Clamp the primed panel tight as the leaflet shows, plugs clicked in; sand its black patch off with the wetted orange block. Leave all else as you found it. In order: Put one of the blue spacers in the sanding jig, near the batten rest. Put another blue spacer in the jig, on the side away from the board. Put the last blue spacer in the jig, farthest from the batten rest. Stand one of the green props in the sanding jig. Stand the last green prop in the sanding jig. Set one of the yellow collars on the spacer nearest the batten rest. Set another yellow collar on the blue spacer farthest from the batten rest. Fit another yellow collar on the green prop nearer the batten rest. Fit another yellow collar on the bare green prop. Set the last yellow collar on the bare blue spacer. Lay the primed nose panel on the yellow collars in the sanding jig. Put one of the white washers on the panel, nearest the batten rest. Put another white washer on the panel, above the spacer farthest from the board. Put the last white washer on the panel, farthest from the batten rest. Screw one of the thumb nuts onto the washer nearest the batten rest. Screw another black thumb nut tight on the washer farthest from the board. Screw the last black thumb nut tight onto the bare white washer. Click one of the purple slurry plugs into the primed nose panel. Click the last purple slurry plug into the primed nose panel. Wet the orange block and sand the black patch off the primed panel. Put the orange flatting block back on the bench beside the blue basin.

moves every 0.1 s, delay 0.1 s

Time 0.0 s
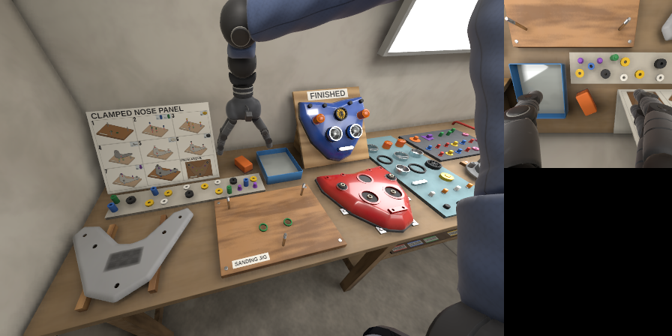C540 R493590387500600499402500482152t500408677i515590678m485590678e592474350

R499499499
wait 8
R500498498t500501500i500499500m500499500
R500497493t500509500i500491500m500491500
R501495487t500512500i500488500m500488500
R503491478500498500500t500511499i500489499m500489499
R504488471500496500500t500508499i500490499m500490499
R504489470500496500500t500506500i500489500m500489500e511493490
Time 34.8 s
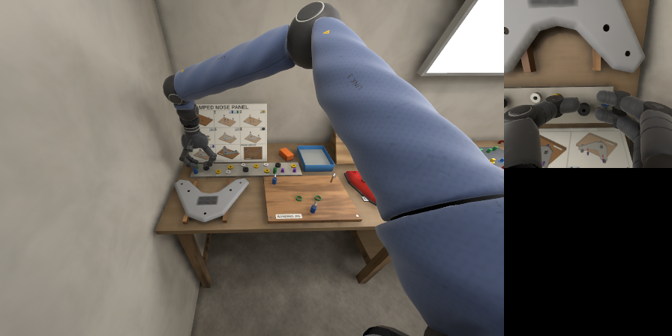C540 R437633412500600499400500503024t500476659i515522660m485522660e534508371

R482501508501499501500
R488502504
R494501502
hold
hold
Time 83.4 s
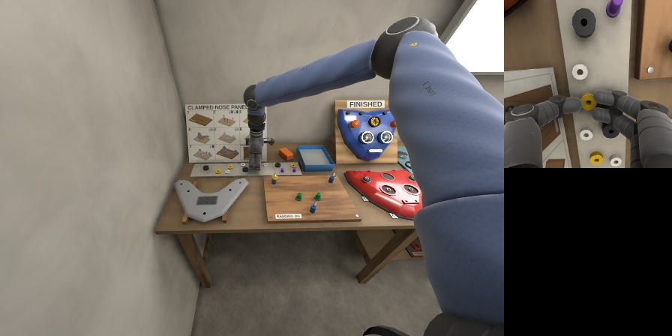C540 R504647429500600500489500401015t500479659i515518660m485517660e586514372

R516484493500501500500e514490493
R528485489500503500500
R539486485500505500500
R545488483499507500500
R547488483499509500500
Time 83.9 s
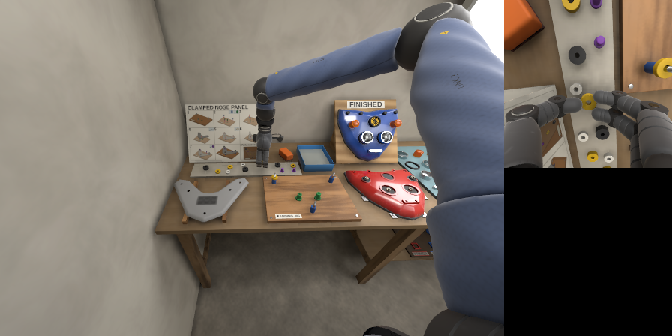C540 R513640426500600500486500401015t500479659i515517660m485517660e598509367

R546490482499510500500e542498481
R547490482500511499500
R547489482500512499500
R547489483499512499500
R547490483499512499500e539502475
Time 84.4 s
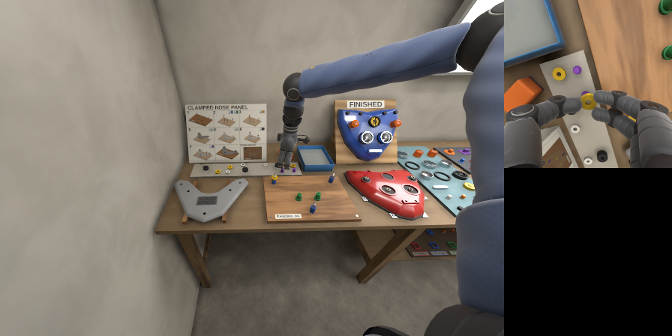C540 R538635417500600500469500405015t500479659i515517660m485517660e623508355

R546490482499512499500e539502473
R546489482500512500500e538504472
R546489482500512500500e537505471
R545491483499510499500
R541491485499508499500
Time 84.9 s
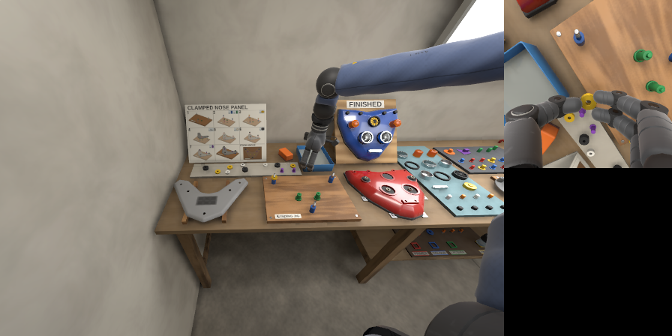C540 R567629408499600500446500416015t500479659i515517660m485517660e645509340

R536493487500507499500
R531496488500505499500
R525499490499504499500e516508485
R520502492499503499500e512506488
R513505494e508506493
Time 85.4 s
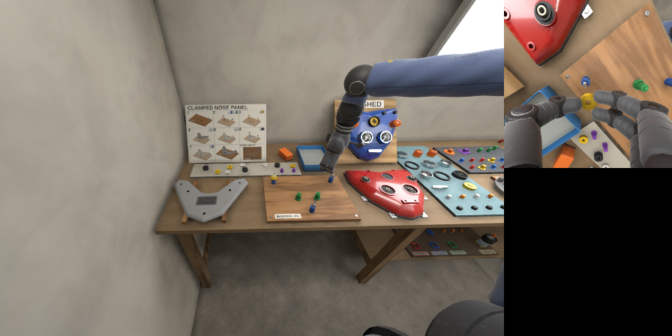C540 R584627402499600500437500422015t500479659i515517660m485517660e659513327

R506505496e505505497
R502504498
hold
hold
hold
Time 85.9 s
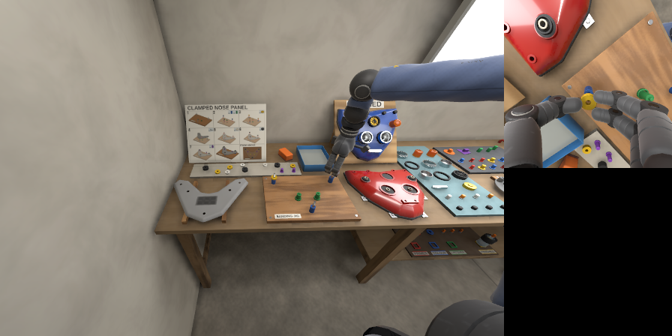C540 R590630400500600499436499424015t500479659i515517660m485517660e661515325

hold
R499500499
R499501499t500506497i500497499m500495497
R499503499
R499504499
R499504499
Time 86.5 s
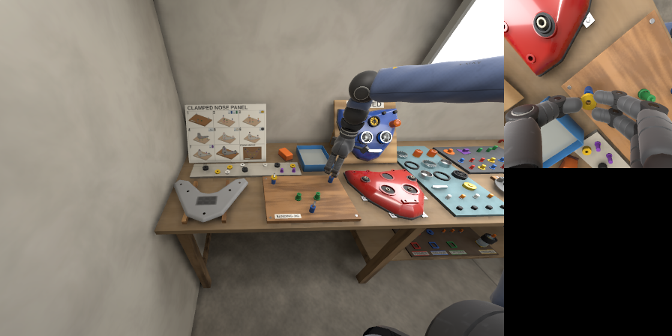C540 R590631400500600499436499423015t500480659i515518660m485517660e661515325

R499504498
R499504498
R499504499
R499504499
R499504499
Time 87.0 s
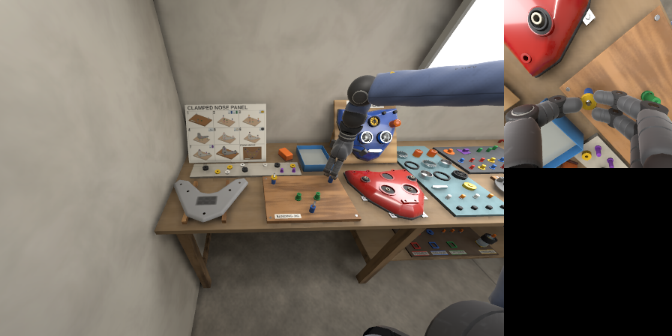C540 R590634400500600499436499423015t500480659i515518660m485517660e661517326

R499504499
R499504499
R499504499
R500504499
R500503499
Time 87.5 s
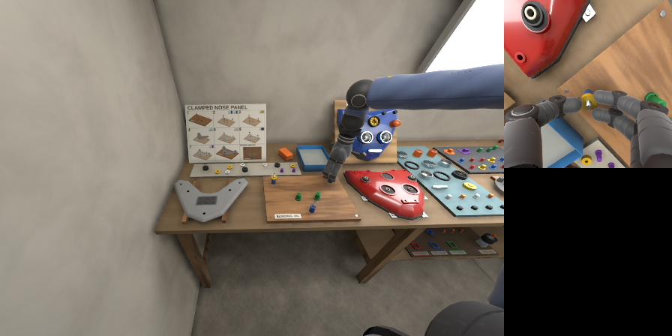C540 R590638400500600499436499423015t500480659i515518660m485517660e661518327

hold
hold
hold
Rt500504498
Rt500503498i500497499m500496498
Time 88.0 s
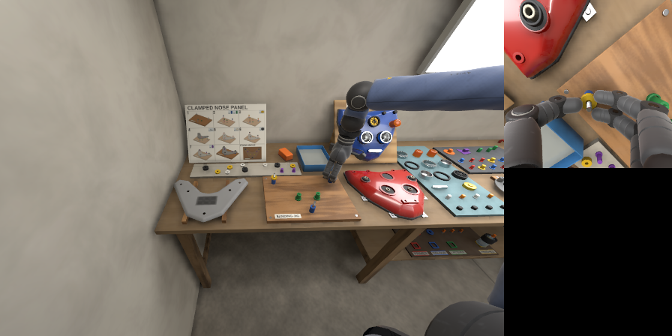C540 R590638401500600499436499423015t500480658i515518660m485517660e661519327

Rt500504498
Rm500495498
Ri500496498
R499499499
Rt500503499i500497499m500497499
Rt500501500i500499500m500499500
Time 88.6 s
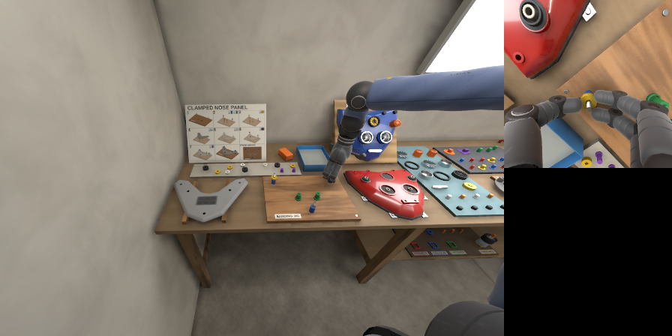C540 R590638401500600499436499423015t500480658i515518661m485516660e661519327

R499498499t500499500i500501500m500501500
R499497499t500497500i500503500m500503500
R499496499t500496500i500504500m500504500
R499494498t500494500i500507500m500508500
R498490499i500505499e500495498
R495482499
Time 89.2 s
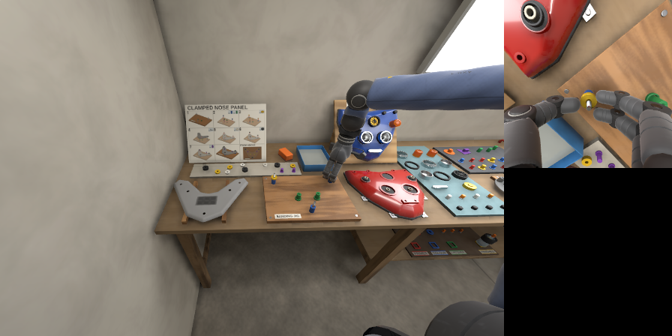C540 R590637400500600499436499423023t500476658i515523661m485521660e661518327

R487476500
R472476503
R458482505500499500500e475485522
R449490507500498500500e468485528
R446496507500498500500e465489530
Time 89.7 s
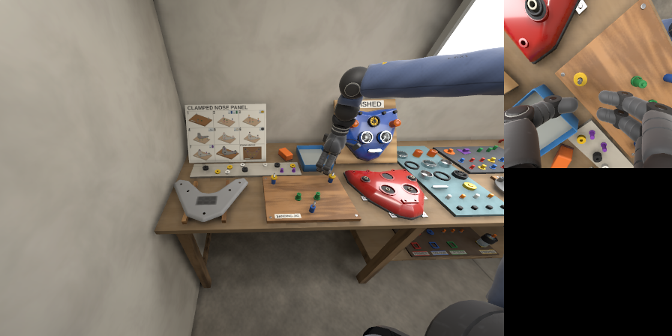C540 R579628402500600499436500423030t500473658i515526660m485525660e654511331

R445499506500498500500e465493530
R446500506500498501500e464495529
R446499507500498501500e463496528
R446500506500497501500e462498527
R445500506501497500500e461498526
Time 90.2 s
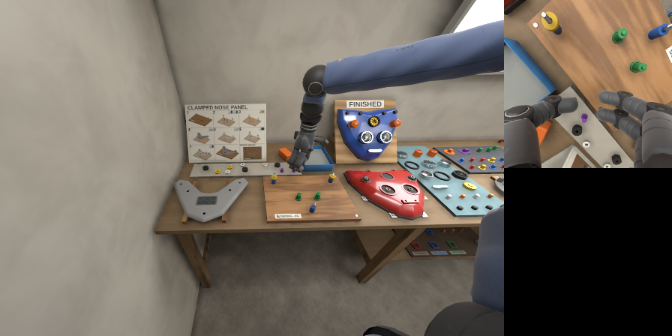C540 R550627406501600499439499421030t500473658i515526660m485525660e634505347

R445500507501498500500e459499525
R446499507500498501500e458500524
R445500506500497501500e457501522
R446500506501497501500e457502520
R445501506501497500500e455504520
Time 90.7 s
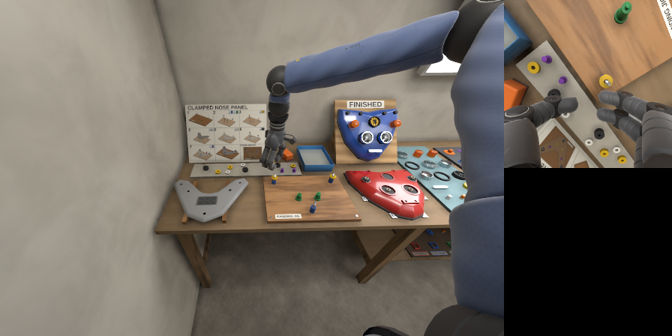C540 R521628409501600499443499418030t500473658i515526660m485525660e610503360

R446499507501497500500e454503518
R446500507500498501500e453504516
R446500507500498501500
R446500507501498500500
R446500506501498500500
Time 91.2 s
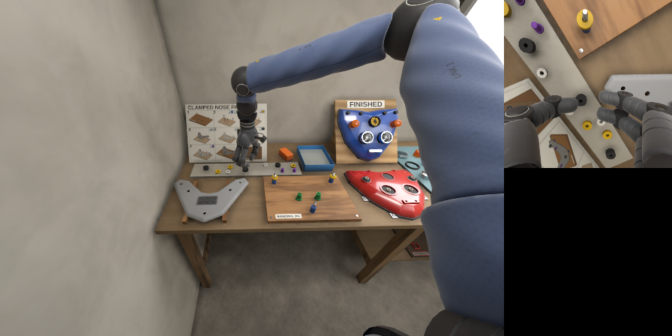C540 R492629413501600499447499415030t500473658i515526660m485525660e583504369

R446500506501498501500e452507509
R450501506501498501500e454505506
R457503505
R465506504
R474508503
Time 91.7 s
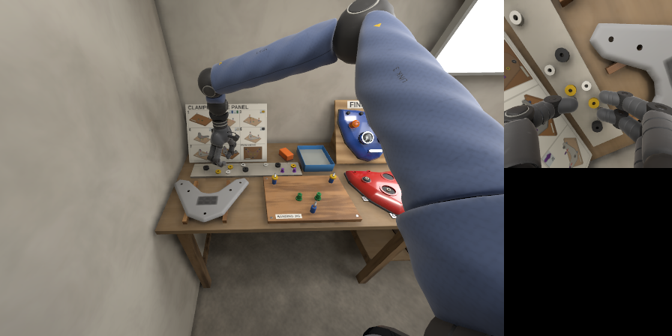C540 R465630417501600499450500414030t500473658i515526660m485525660e558507372

R484508501500499500500
R492507499
R497504499
hold
hold
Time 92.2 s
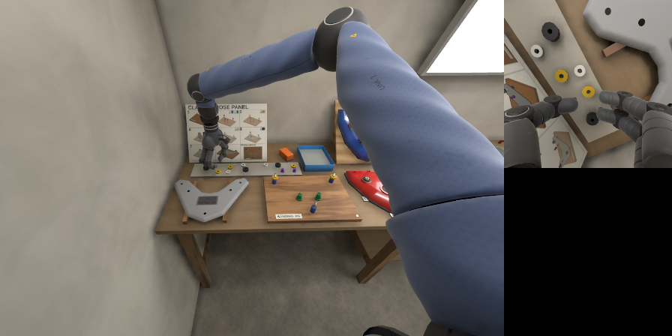C540 R457635417501600499450499413030t500473658i515526660m485525660e550510373

hold
hold
R499504498
R499509498
R499517499
R499521499
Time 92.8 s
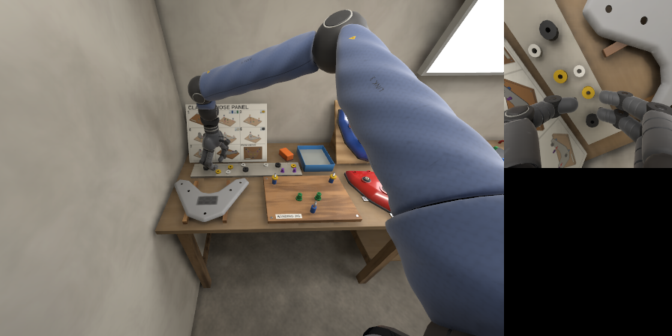C540 R457636417501600499450499413030t500473658i515526660m485525660e550512374

R500521499
R500516499e498511503
R499510499e498507502
R499506498
hold
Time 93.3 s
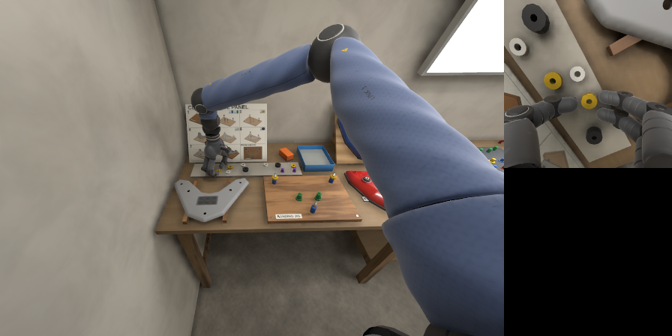C540 R457647417501600499450499413030t500473658i515526660m485525660e549518376

hold
hold
R499499499t500506501i500496500m500496500
Rt500507501i500495500m500495500
Rt500506500i500495500m500495500
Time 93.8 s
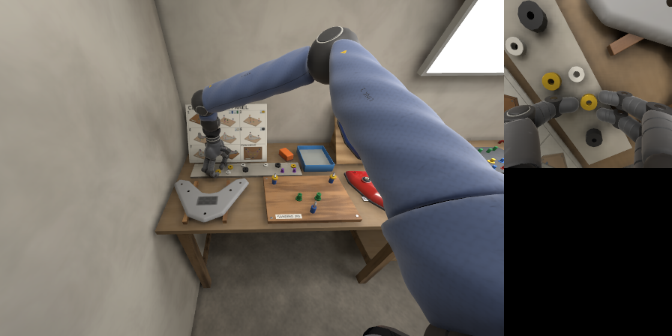C540 R457648417501600499450500413025t500476659i515524660m485523660e549518376

Ri500495500m500495500
Rt500502500i500495500m500495500
Rt500502500i500495500m500495500
Rt500499499i500499499m500499499
Rt500501498i500498498m500498498
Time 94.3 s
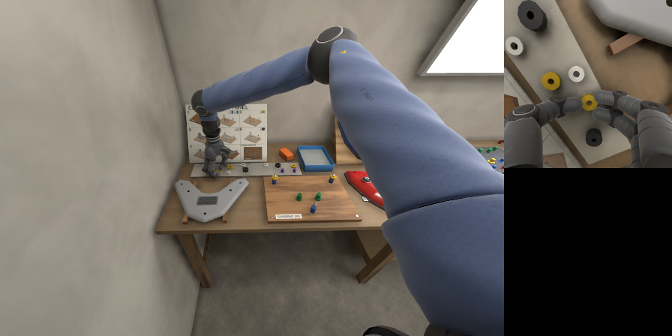C540 R457648417501600499450500413016t500480659i515518661m485518661e549518376

Rt500504496i500497497m500496497
Rt500505497
R499498499t500506498i500496498m500495498
R499496499
R499494499t500505498
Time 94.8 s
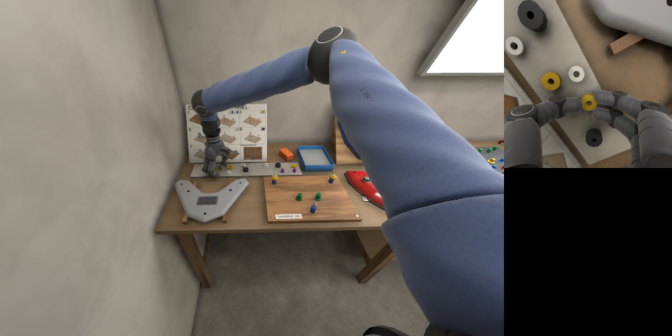C540 R457648417501600499450500413015t500480658i515518659m485517660e549518376

R500490499
R502487498
R510485493500501500500
R521484487500502500500
R534484483500503500500
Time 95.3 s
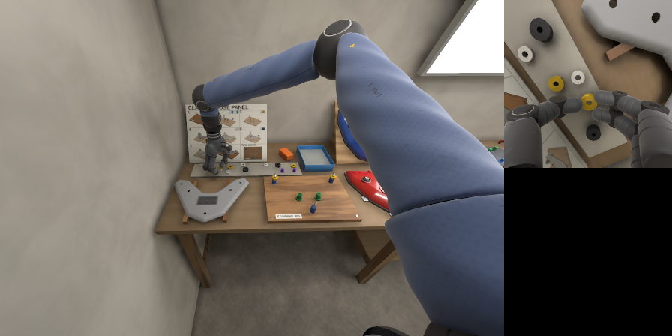C540 R460642416500600499450500414015t500480658i515518660m485517660e552515375

R543486479500505500500e546489494
R545489476500507500500e548491493
R546489476500508500500e548494492
R546490476499509499500e548496491
R546489476499510499500e548495488
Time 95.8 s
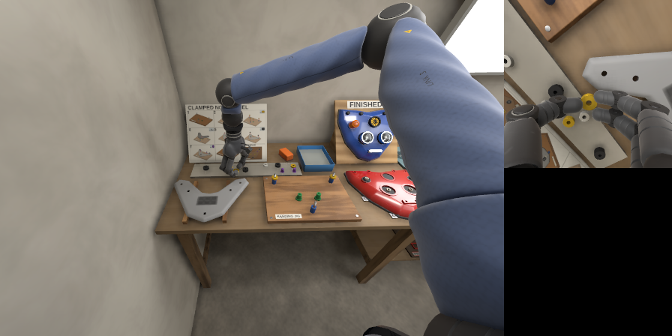C540 R484636405500600501440500420015t500480658i515518660m485517660e577509372

R545489476499510500500e548497486
R546490476499510500500e548499485
R546489476499511499500e547498483
R546489476499511499500e546499481
R545489476499511499500e547501479
